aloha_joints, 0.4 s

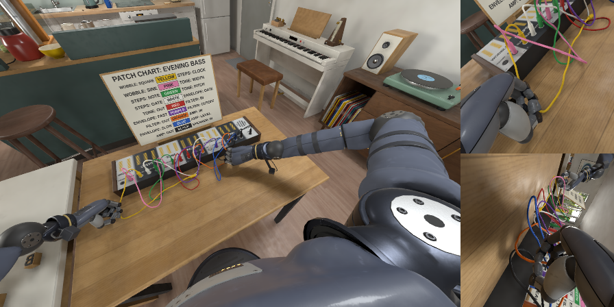R joints 74 63 -115 105 -135 -15 129, 532 -187 55, 85 24 -47, -27 96 0, 0, tips 18 39 105, 20 50 106, 7 45 64, -10 42 57, -22 41 52. L joints 9 72 -34 111 79 -37 2, 431 286 19, -12 -25 -96, -90 44 0, 0, tips 19 -53 97, 19 -51 110, 6 -44 71, -10 -41 63, -21 -39 56. Torso joints 660. Base. Camera 120 -29 606, 58 -24 -78, -38 -93 0
[0.161, 1.249, -0.597, 1.943, 1.373, -0.652, 0.034, 0.00, 0.019, -0.053, 0.097, 0.019, -0.051, 0.110, 0.006, -0.044, 0.071, -0.010, -0.041, 0.063, -0.021, -0.039, 0.056, 1.283, 1.098, -2.006, 1.824, -2.348, -0.257, 2.244, 0.00, 0.018, 0.039, 0.105, 0.020, 0.050, 0.106, 0.007, 0.045, 0.064, -0.010, 0.042, 0.057, -0.022, 0.041, 0.052, 0.660, 0.000, 0.000, 0.000]

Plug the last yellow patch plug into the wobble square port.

[0.098, 1.254, -0.586, 1.931, 1.224, -0.575, 0.238, 0.00, 0.018, -0.044, 0.105, 0.021, -0.046, 0.105, 0.006, -0.044, 0.071, -0.010, -0.041, 0.063, -0.021, -0.039, 0.056, 1.283, 1.098, -2.007, 1.824, -2.349, -0.257, 2.245, 0.22, 0.017, 0.022, 0.107, 0.017, 0.073, 0.108, 0.006, 0.043, 0.074, -0.010, 0.041, 0.062, -0.021, 0.039, 0.059, 0.660, 0.000, 0.000, 0.000]
